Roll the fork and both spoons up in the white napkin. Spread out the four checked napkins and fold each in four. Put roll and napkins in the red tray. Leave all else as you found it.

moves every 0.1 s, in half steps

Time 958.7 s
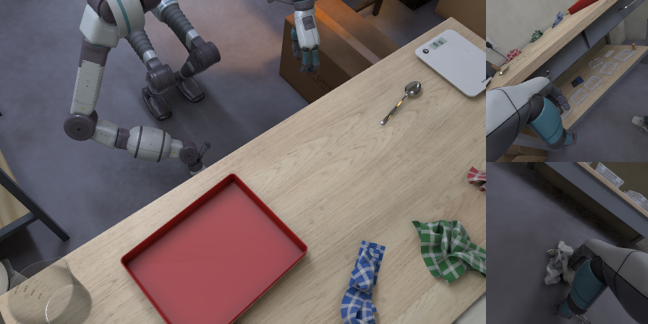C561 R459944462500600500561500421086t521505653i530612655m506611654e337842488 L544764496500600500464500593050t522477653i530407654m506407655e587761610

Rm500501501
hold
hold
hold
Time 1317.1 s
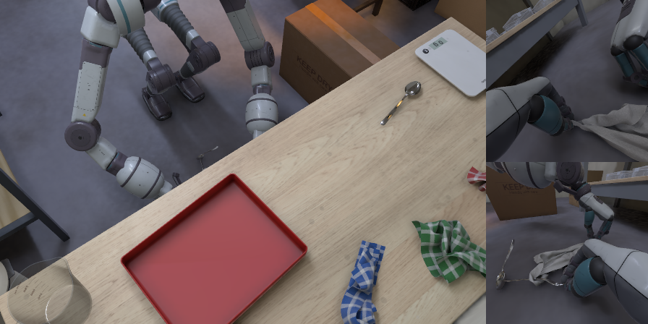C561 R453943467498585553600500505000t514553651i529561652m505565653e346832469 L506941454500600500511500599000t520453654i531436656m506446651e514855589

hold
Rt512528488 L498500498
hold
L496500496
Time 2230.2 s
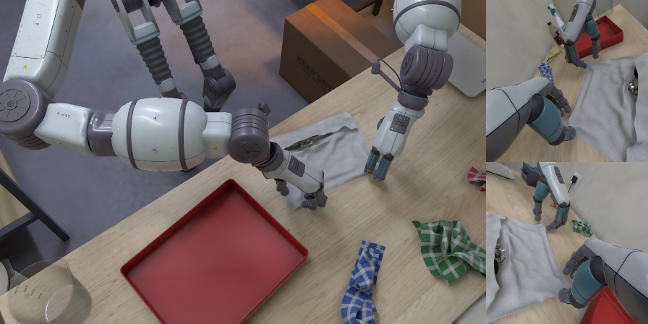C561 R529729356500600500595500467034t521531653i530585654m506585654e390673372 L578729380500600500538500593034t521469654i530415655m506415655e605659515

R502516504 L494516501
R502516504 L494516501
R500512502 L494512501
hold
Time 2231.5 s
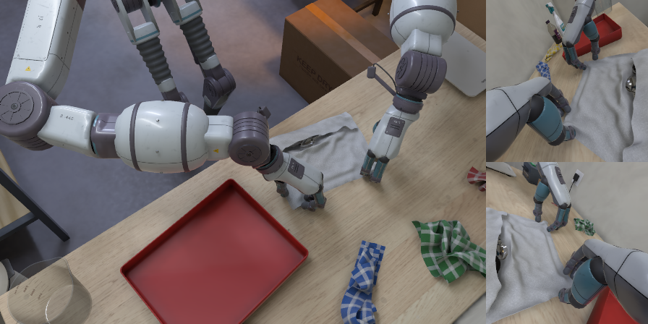C561 R529733357500600500595500467034t521531653i530585654m506585654e390675372 L577733380500600500537500593034t521469654i530415655m506415655e605661515

R500508500 L500510500
hold
R500510498 Lt500500499
Rt501500500 Li499500500
L502508500
hold
L502508500
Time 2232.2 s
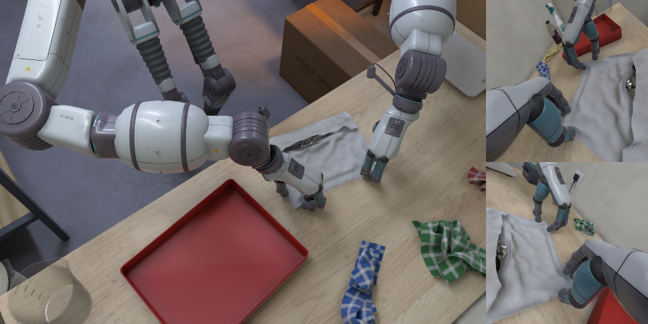C561 R529733357500600500595500467034t521531653i530585654m506585654e390675372 L577733380500600500538500593034t521469653i529415654m506415655e605662515

Rt501501500i500499500m500498500 Li500501500m500502500
Rt500505500i500496500m500495500 Lt500497501i500505500m500505500
R500508500 Lm500505500
Ri500496500m500495500 L502510500t500496500i501505500m500505500
Rt501505500i500496500m500495500 Lt500494500i501505500m500505500
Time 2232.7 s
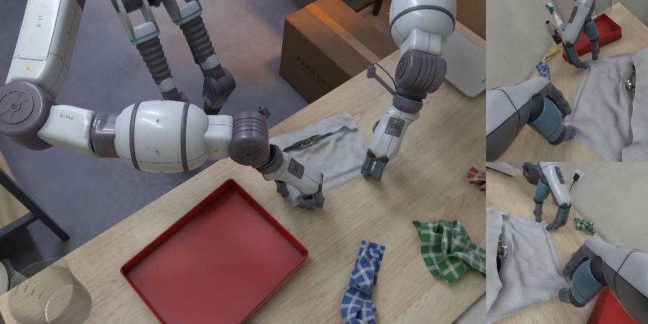C561 R529733357499600500595500467028t521532653i530581654m506580654e390675372 L577733381500600500537500593028t521468654i530420655m506420655e605662515

Rt501505500i500496500m500495500 Li500505500m500505500
Rt501506500i500495500m500495500 Lt500494500i500505500m500505500
R500510498t501507500i500495500m500495500 L500510500t500493500i500506500m500505500
Rt500507500i500495500m500495500 Lt500493500i500506500m500505500
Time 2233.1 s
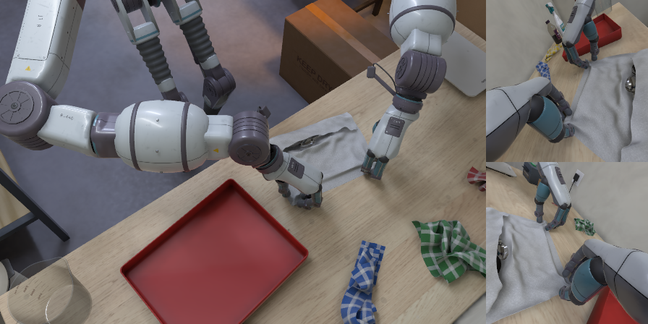C561 R529733357500600500595500467019t521536654i530578655m506574655e390675372 L577733380500600500538500593017t521463654i530424655m506426655e605662514

Rt500507500i500494500m500495500 L502510500t501493500i500507500m500505500
Rt500509499i500493500m500495500 Lt501493499i500508499m500506499
R500510496t500509499i500492499m500495500 Lt500493500i500503499m500506500
Rt500507499i500497499m500495500 Lt500494500m500505500
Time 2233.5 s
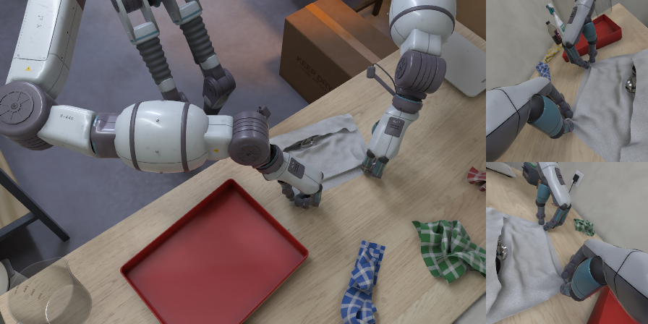C561 R529733357500600500595500467005t521544654i530573656m506567655e390675372 L577733380500600499538501593003t522454653i530429656m506433654e605662515

Rt500505500i500499499m500494500 Lt500495500m500505500
Rt500505500m500494500 Lt500494499m500505499
Rt500505500 Lt499493500m500504500
Rt500506500 Lt500492498i499505499m500502499
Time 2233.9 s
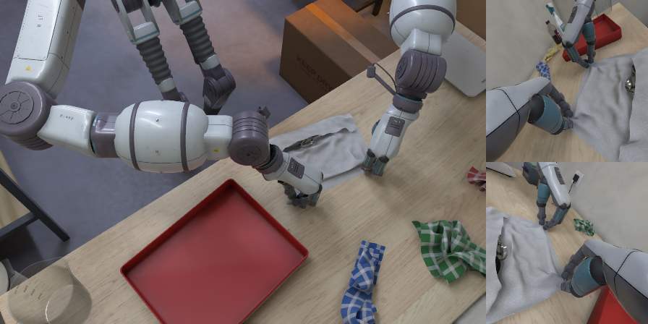C561 R529733357500600500595500467000t521549654i530572655m506562655e390675372 L577733381500600500537500593000t522451654i530429655m506437655e605662515

Rt500503499i500498499m500498499 Lt501479492i499514495m501507496
Rt501515495i499490497m500495497 Lt503467485i499523491m501513493
Rt503526489i499483494m501491495 Lt504464483i499523490m501514493
Rt504532484i499479491m501489494
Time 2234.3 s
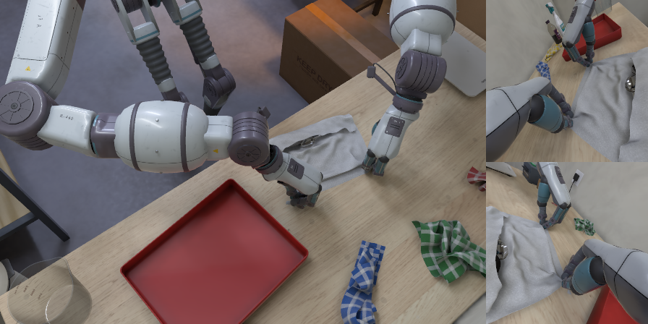C561 R529733357500600500595500467000t522555652i530568654m506558653e390675372 L577733381500600500537500593000t522448654i531432655m505440654e605662515

Rm501491495
R500508500
R500510498m502494496
R500510498t505528486
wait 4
L502510498
hold
hold
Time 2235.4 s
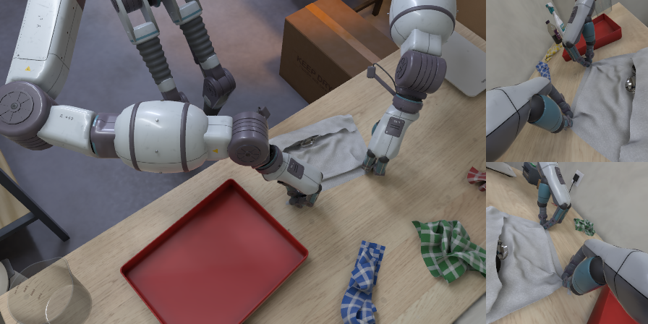C561 R529733357500600500595500467000t521557652i529568654m506555652e390675372 L577733380500600500537500593000t522448654i530432655m504440654e605662515

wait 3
R500504498 L502506500
R502498498 L502500498
R502490498 L500492498
R502482498 L500484498
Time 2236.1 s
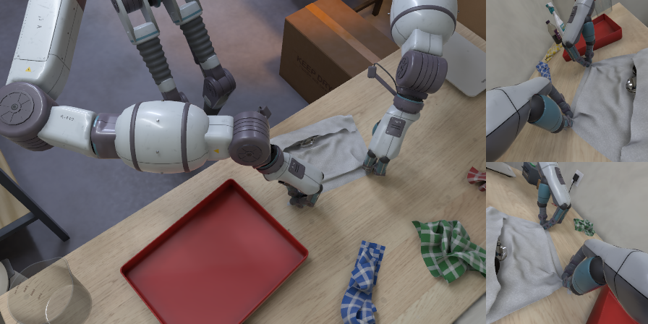C561 R529732357500600500595500467000t521557652i529569654m506555652e390675372 L577732380500600500538500593000t522448654i530432655m504440654e605661515

R502476500 L500478498
R502476502 L500478498
R502482500 L500482498
R502488498 L500488498
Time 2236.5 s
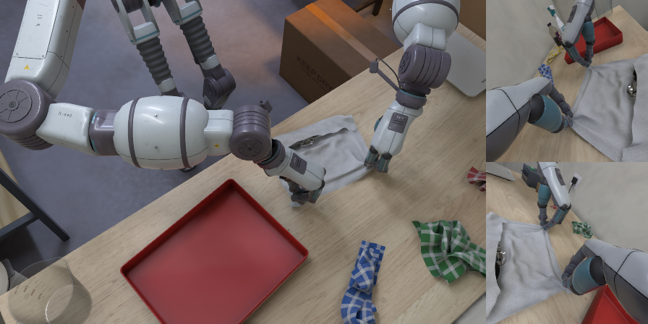C561 R529728357500600500595500467000t521557652i529569654m506555652e391673372 L577728380500600500538500593000t522448654i530432655m504440654e605660515

Rt503522490i500484493m501501498 L500494498
R500498500
hold
Rt503520490i500483493
Rt501513494i500488496m499500500
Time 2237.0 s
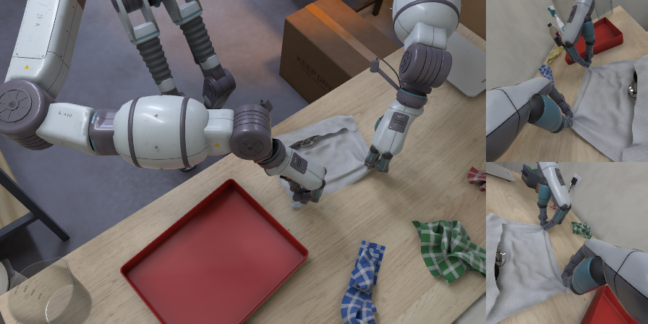C561 R530727357500600500595500467000t522558651i530570654m506558651e391673372 L577727380500600500538500593000t522448654i530432655m504440654e605659514

Rt500505497i500493498m499503502
Rt499498500i500498500m499505503
Rt499495500i500501500m499506503
Rt499495500
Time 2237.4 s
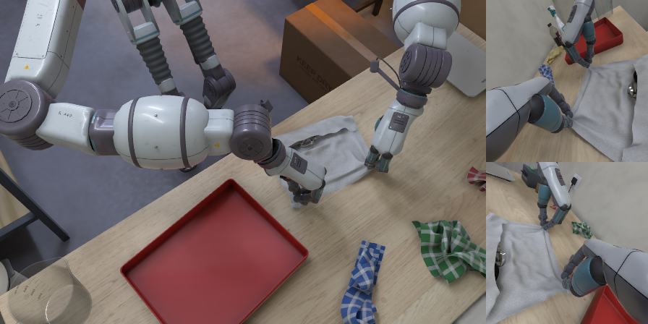C561 R530727357500600500595500467000t522555651i531571655m505562654e391673372 L577727380500600500538500593000t522448654i530432655m504440654e605660514

hold
Rt499499500i500499500
Rt501513496i499491497m501496498
Rt503525490i499483493m501492495
Rt504527488i499482492m501490495
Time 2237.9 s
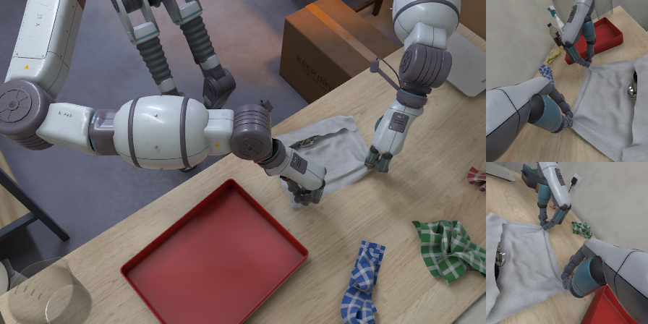C561 R530727357500600500595500467000t521557650i531568654m505562654e391673372 L577727380500600500538500593000t522448654i530432655m504440654e605660514

Rt502518492i499487495m501494497
Rt501510495i499492497m501498499
Rt500502498i499497499m501501500
Rt499495500i500501500m500503501
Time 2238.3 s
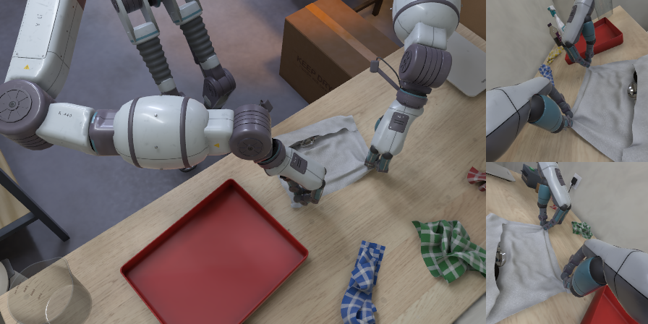C561 R530727357500600500595500467000t521558650i531569654m505561653e391673372 L577727380500600500538500593000t522448653i530432655m504440654e605660514

Rt499494501i500502501
hold
Rm500502501
Rt500506498i499495498m500498499
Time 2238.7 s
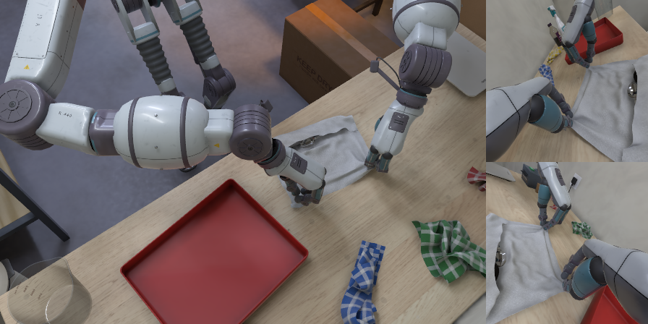C561 R530727357500600500595500467000t521553650i531571655m505564654e391673372 L577727380500600500538500593000t522448653i530432655m504440654e605660514

Rt501518493i499486494m500494497
Rt503527487i499480491m501490495
Rt502521490i499485493m501492496
Rt501512494i498491496m501496498
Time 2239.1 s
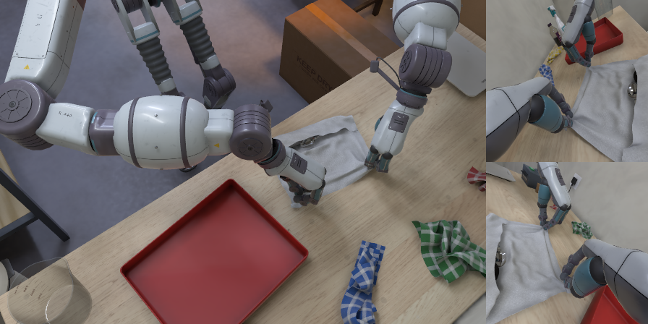C561 R530727357500600500595500467000t520560648i533567653m504561653e391673372 L577727380500600500538500593000t522448653i530432655m504440654e605660514

Rt500503498i497496499m501499500
Rt499496501i499500501m501501501
Rt499492502i500503501m500503501
Rt498492502i500503501m500503501
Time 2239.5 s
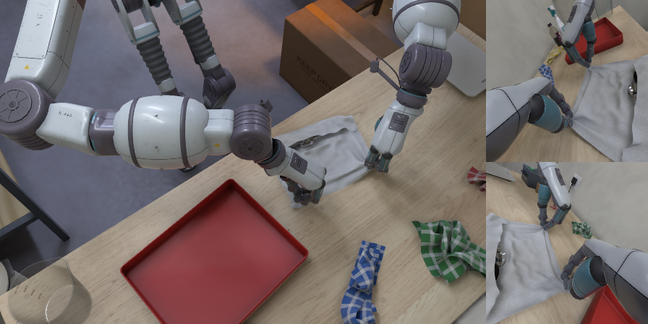C561 R530727357500600500595500467000t520555649i532570655m505562654e391673372 L577727380500600500538500593000t522448653i530432655m504440654e605660514

hold
Rt499498501i499499500m500500501
Rt500494502i499500500m500501501
Rt500493502i499497500
Rt501496501i500495500
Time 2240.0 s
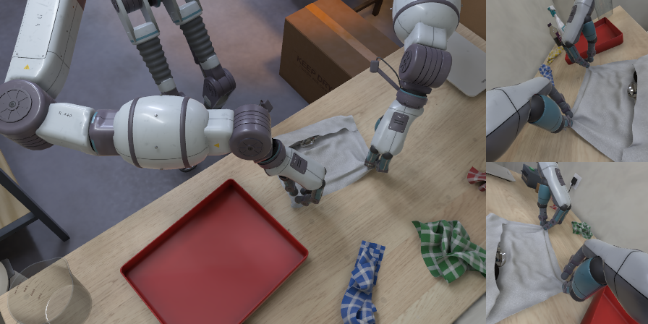C561 R530727357500600500595500467000t519547652i531570655m505565655e391673372 L577727380500600500538500593000t522448653i530432655m504440654e605660514

Rt501499501i500495500m501500500
hold
Rt501501501
Rt501503500
Rt501503500i500499499m500500499
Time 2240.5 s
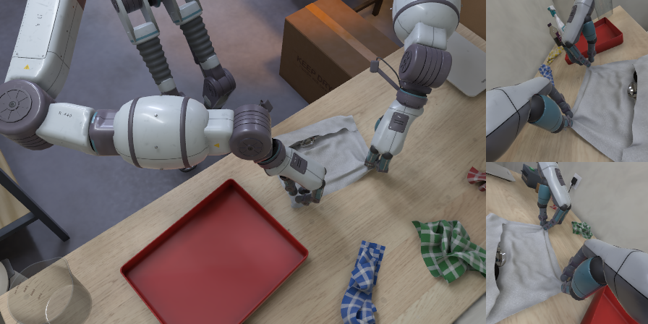C561 R530727357500600500595500467000t520547653i531565655m506565655e391673372 L577727380500600500538500593000t522448653i530432655m504440654e605660514

Rt501504500
hold
Rt502508498i499493498m500496499
Rt503520492i498485494m501492497
Rt504529487i498479491m501490495
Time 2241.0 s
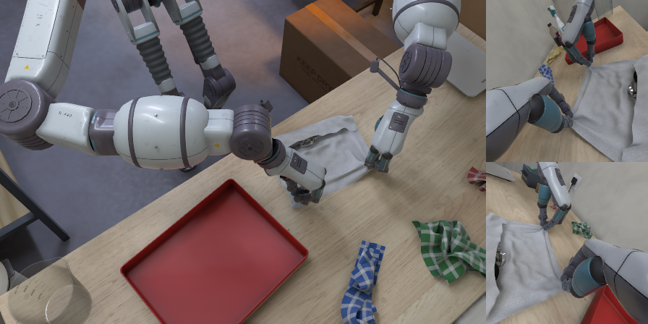C561 R530727357500600500595500467000t520552652i529564654m506561653e391673372 L577727380500600500538500593000t522447653i530431655m504440654e605660514

Rt503521491i499484493m501495497
Rt502513495i500490496m500498499
Rt501505497i499495498m500501500
Rt500498500i501500500m499503501
Rt500498500
hold
